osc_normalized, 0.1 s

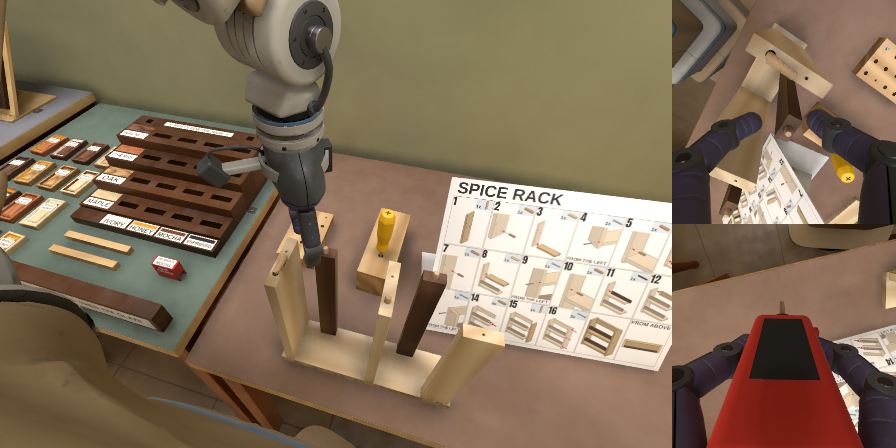R 329 -262 294, 0 0 -100, 0 100 0, 34, tips 0 -27 145, 0 24 146. L 284 205 307, 0 0 -100, 65 76 0, 33, tips 0 25 146, 0 -24 147. Base. Camera 87 40 617, 57 35 -74, 52 -86 0

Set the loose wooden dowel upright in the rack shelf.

[0.000, 0.000, 0.000, 0.000, 0.000, 0.000, 0.69, 0.000, 0.000, 0.000, 0.000, 0.000, 0.000, -0.014, 0.010, 0.002, 0.000, 0.000, 0.115, 0.48, 0.000, 0.000, 0.000, 0.000, 0.000, 0.000, 0.000, 0.000, 0.000]
